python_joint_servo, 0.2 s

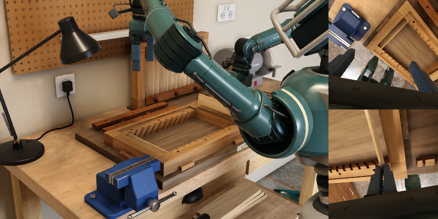R joints 128 32 -115 117 -59 63 -107, 371 -61 137, 2 21 -98, 0 -98 -21, 5. L joints 152 46 -125 81 127 -109 59, 420 318 347, 0 0 -100, 50 -87 0, 110. Torso joints 353. Base. Camera -411 1038 621, 67 -65 -36, -69 -72 2
right.servo_j([2.237, 0.567, -1.999, 2.042, -1.037, 1.104, -1.867])
right.gripper.move(0.005)
left.servo_j([2.647, 0.796, -2.180, 1.421, 2.218, -1.910, 1.030])
left.gripper.move(0.110)
torso.move(0.353)
base.move(0.000, 0.000, 0.000)

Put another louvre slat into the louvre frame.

right.servo_j([2.180, 0.462, -1.956, 1.987, -1.049, 0.971, -1.808])
right.gripper.move(0.000)
left.servo_j([2.647, 0.796, -2.180, 1.419, 2.219, -1.910, 1.029])
